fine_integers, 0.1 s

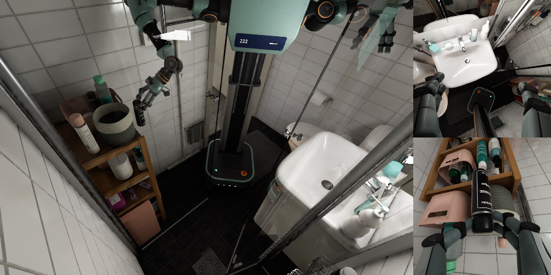R 401 -522 1089, 39 -66 -65, 85 52 -1, 32, tips 0 -25 145, 12 24 146, -12 25 146. L 345 338 1388, 40 1 -92, 34 -93 14, 126, tips 0 75 145, 12 -74 147, -12 -74 147. Camera 1088 -170 1637, -69 -3 -73, -10 99 5
40108,-52231,108860,11388,20359,-5428,3186,0,-2454,14458,1151,2419,14628,-1151,2465,14626,34475,33773,138841,29564,5734,6211,12610,0,7515,14544,1151,-7408,14653,-1152,-7408,14653

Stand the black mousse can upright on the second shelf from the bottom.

40283,-52238,107638,11058,20469,-5208,1726,0,-127,13504,1151,531,13947,-1152,395,13934,34567,33874,138784,29561,5746,6199,12610,0,7516,14543,1151,-7410,14652,-1151,-7410,14652
